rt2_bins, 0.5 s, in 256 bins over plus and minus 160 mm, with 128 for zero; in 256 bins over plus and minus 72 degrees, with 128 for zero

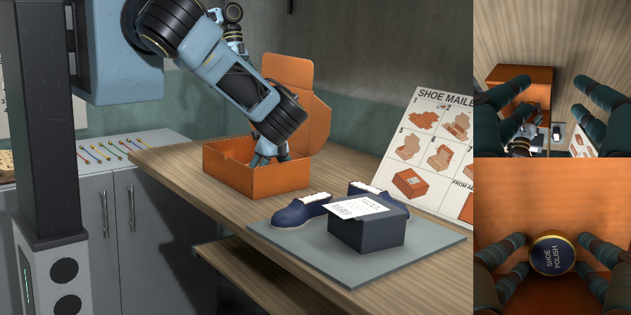R 460 -26 888, 0 0 -100, 100 -4 0, 54, tips 19 -35 131, 19 34 131, -19 35 130, -19 -34 131. L 568 299 1088, -6 -31 -95, 100 -1 -6, 44, tips 19 30 131, 19 -30 131, -19 -30 131, -19 30 131. Base. Camera -339 -1060 1376, 53 79 -31, 83 -55 1

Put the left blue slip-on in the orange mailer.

0 128 128 152 128 128 128 128 128 128 128 128 128 128 128 128 128 128 128 128 128 128 128 128 128 128 155 128 128 128 128 128 128 128 128 128 128 128 128 128 128 128
